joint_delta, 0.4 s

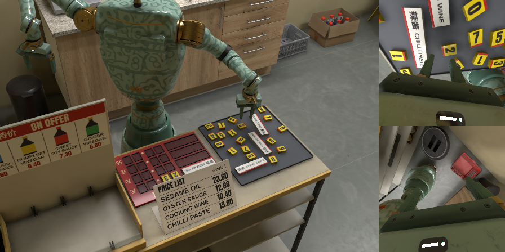R joints 22 124 -21 138 -89 77 -170, 273 -388 1100, 0 0 -100, 0 -100 0, 110. L joints -43 19 57 123 91 -121 30, 87 528 863, 1 0 -100, 31 -95 0, 38. Torso joints 369. Base. Camera 1574 554 2140, -72 -15 -68, -22 97 3

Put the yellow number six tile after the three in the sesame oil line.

R500500500500500500500500 L473440637374497548400500 B500500500
